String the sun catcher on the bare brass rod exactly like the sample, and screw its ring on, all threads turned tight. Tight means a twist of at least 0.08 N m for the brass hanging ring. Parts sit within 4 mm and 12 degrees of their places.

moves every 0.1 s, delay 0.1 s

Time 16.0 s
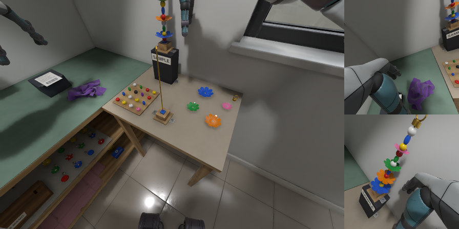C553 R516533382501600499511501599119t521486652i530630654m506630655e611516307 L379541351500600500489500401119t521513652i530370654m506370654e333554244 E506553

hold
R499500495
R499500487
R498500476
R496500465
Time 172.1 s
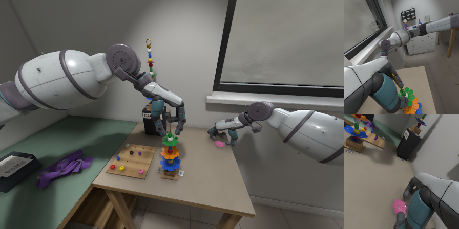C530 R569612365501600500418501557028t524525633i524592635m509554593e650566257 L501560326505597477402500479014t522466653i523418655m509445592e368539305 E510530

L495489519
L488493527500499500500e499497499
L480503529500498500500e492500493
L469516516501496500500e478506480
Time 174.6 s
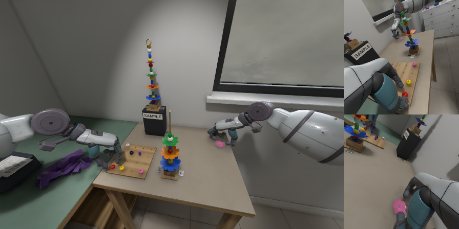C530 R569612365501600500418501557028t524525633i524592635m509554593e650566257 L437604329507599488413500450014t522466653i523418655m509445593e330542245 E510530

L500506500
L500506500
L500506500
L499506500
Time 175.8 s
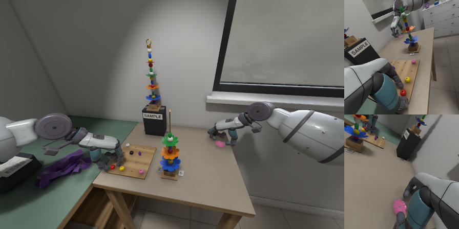C530 R569612365501600500418501557028t524525633i524592635m509554593e650566257 L437609329507599488413500450014t522466653i523418655m509445593e330542245 E510530

hold
Lt500499500i500501500
Lt500496500i501504500
Lt500496500i501505500
Lt500496500
Lt499496500i500504500
Li500504500
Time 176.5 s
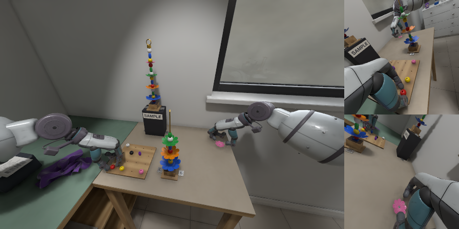C530 R569612365501600500418501557028t524525633i524592635m509554593e650566257 L437609329507599488413500450008t522462653i524423655m509445593e330542245 E510530

Lt500496500i500504500
Lt500498499i500502499
Lt501494498i501506498m500500497
Lt501489496i502511496m500501496
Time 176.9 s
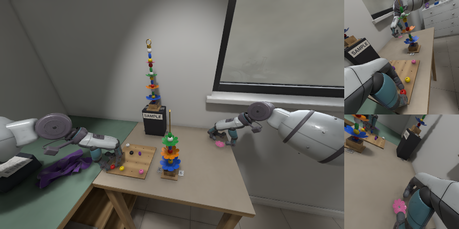C530 R569612365501600500418501557028t524525633i524592635m509554593e650566257 L437609329507599488413500450005t521460653i524425655m509445593e330542245 E510530

Lt501488497i502512497m500501496
Lm500500496
Lm500500496
Lt501489497i502511496m500500496
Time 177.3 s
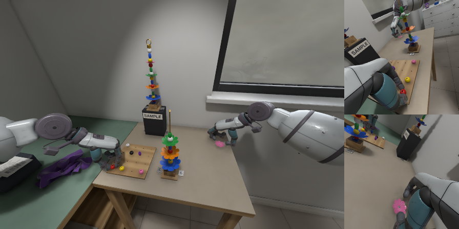C530 R569612365501600500418501557028t524525633i524592635m509554593e650566257 L437609329507599488413500450003t522459653i524426655m509446588e330542245 E510530

Lm500500496
hold
Lm500500496
hold
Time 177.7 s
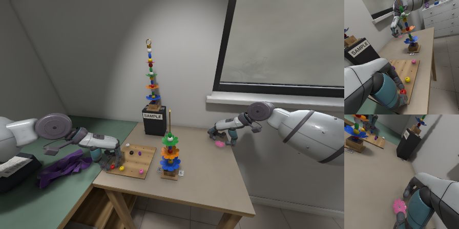C530 R569612365501600500418501557028t524525633i524592635m509554593e650566257 L437609329507599488413500450003t522459653i524426654m509446583e330542245 E510530

L500496500m500499497
L500492500
L501484499
L503477499
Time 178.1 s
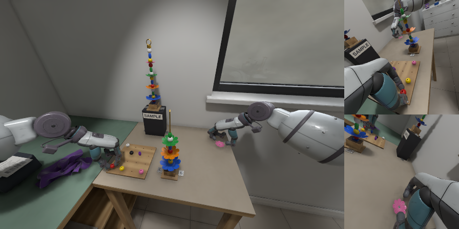C530 R569612365501600500418501557028t524525633i524592635m509554593e650566257 L437606329507599488413500450003t522459653i524426654m509445580e330542245 E510530

L511468499500502500500
L521461499500505500500
L527457499500506500500
L528457499500505500500
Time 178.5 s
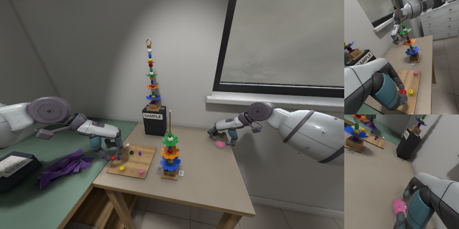C530 R569612365501600500418501557028t524525633i524592635m509554593e650566257 L443592328506599488411500454003t522459653i524426654m509445580e331542249 E510530

L528456499500505500500
L528456499500506500500e514497535
L529457499499506500500
L529457499499505500500
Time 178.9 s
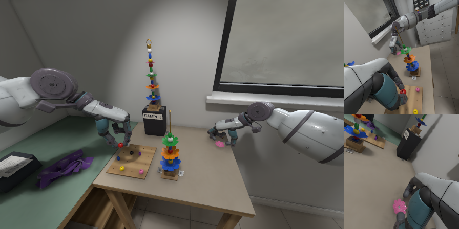C530 R569612365501600500418501557028t524525633i524592635m509554593e650566257 L455573328505599488408500462003t522459653i524426654m509445580e336543262 E510530

L528457499500505500500
L528456499500506500500
L528457498500506499500e524488537
L528457499500505499500e525484535
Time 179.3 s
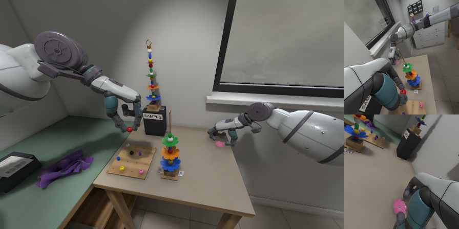C530 R569612365501600500418501557028t524525633i524592635m509554593e650566257 L468554327504599487405500469003t522459653i524426654m509445580e345541279 E510530

L528457498500505500500
L529457498500505500500
L535464499499505500500
L541472499500504500500e536482535
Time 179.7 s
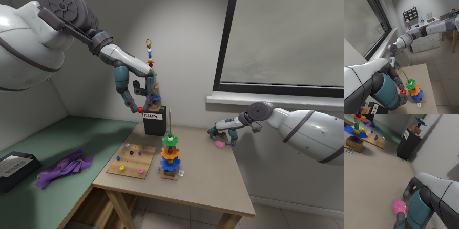C530 R569612365501600500418501557028t524525633i524592635m509554593e650566257 L480535326503599487403500477003t522459653i524426654m509445580e356534294 E510530

L544484498e533486530
L542494498e530490525
L529504498500500499500e520498516
L515510499e507502506
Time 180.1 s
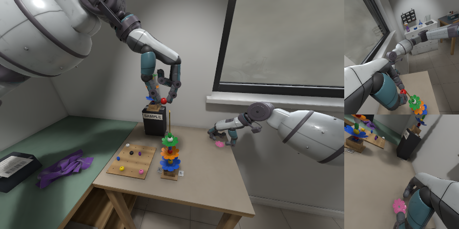C530 R569612365501600500418501557028t524525633i524592635m509554593e650566257 L498529326502599486402500480003t522459653i524426654m509445580e371528308 E510530

L504508500
L500503500
hold
Lt502488497m500499499
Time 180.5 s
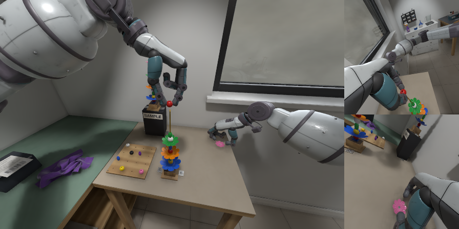C530 R569611365501600500418501557028t524525633i524592635m509554593e650566257 L501531325503599487402500479003t522459653i524426654m509445580e374528309 E510530

hold
L500502501
L501503501
L501504501
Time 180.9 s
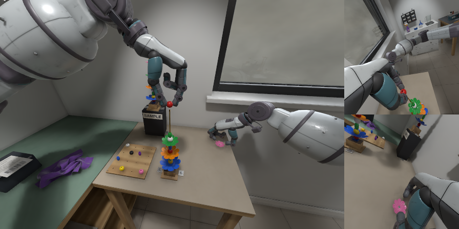C530 R569612365501600500418501557028t524525633i524592635m509554593e650566257 L501532326503599487402501479003t522459653i524426654m509444579e373528309 E510530

L501505500
L500506500
L500506500
L500505500
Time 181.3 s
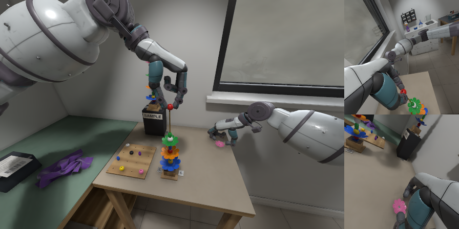C530 R569612365501600500418501557028t524525633i524592635m509554593e650566257 L501535326503599487402500479003t522459653i524426654m509444579e373529309 E510530

L500504500
hold
hold
hold
L500507501499500500500
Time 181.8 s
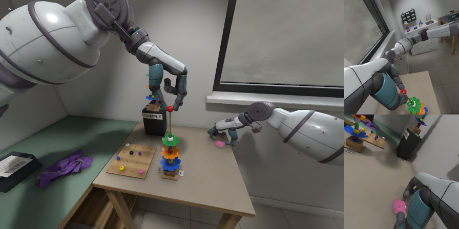C530 R569612365501600500418501557028t524525633i524592635m509554593e650566257 L501536326503599487402501479003t522459653i524426654m509444579e373530309 E510530

L500515501497500499500
L499523501495500499500
L499526501495500499500
L500528501495500499500e496514497
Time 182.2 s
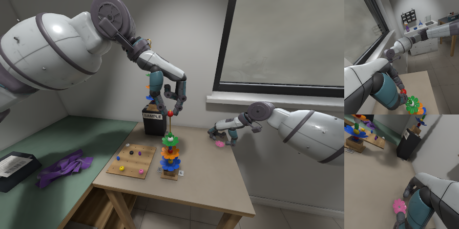C530 R569612365501600500418501557028t524525633i524592635m509554593e650566257 L501541326504598483402500479003t522459653i524426654m509444579e372534308 E510530

L501527501495500499500e494513496
L500523501
L500517501t501492498i501508498
L500509500t500497499i500503499
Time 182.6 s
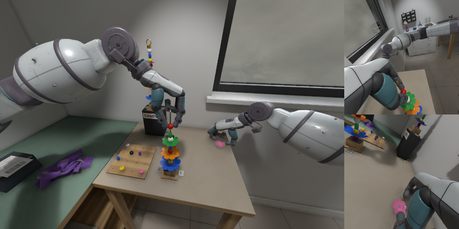C530 R569612365501600500418501557028t524525633i524592635m509554593e650566257 L501553326505597476402500479003t522459653i524426654m509444579e370540307 E510530

Lt500501500i500499500
hold
Lt500501500
Lt500501500i500499500
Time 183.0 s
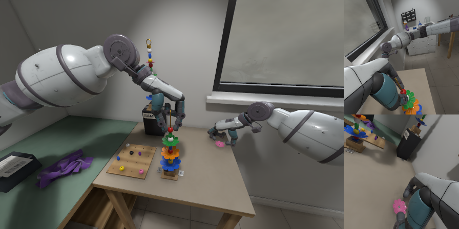C530 R569612365501600500418501557028t524525633i524592635m509554593e650566257 L501555326505597476402500479006t522460653i524424655m509444579e370541307 E510530

Lt500503500i500497500
Lt500505500i499495500m500502503
Lm500500507
Li499497500m500500507
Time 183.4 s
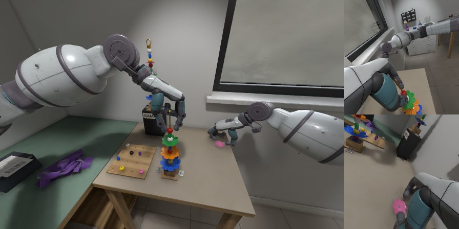C530 R569612365501600500418501557028t524525633i524592635m509554593e650566257 L501555326505597476402500479010t522463653i524421655m509444579e370541307 E510530

Lt499501500m500500505
Lm500500503
Lm500500503
Lm500500503
